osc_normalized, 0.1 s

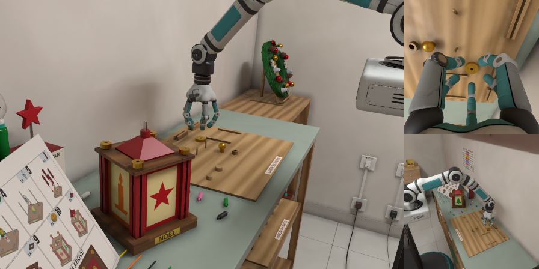R 680 -146 84, 0 1 -100, 67 -74 -1, 53, tips 0 -35 146, 33 -11 147, 20 28 147, -20 28 147, -33 -11 146. Base. Camera 155 1086 526, 36 -87 -34, -91 -40 6

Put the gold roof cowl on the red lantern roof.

[0.004, -0.035, -0.059, 0.000, 0.000, 0.000, 0.33, 0.000, 0.000, 0.000, 0.000, 0.000, 0.000, 0.000, 0.000, 0.000, 0.000, 0.000, 0.000, 0.000, 0.000, 0.000, 0.000, 0.000, 0.000]
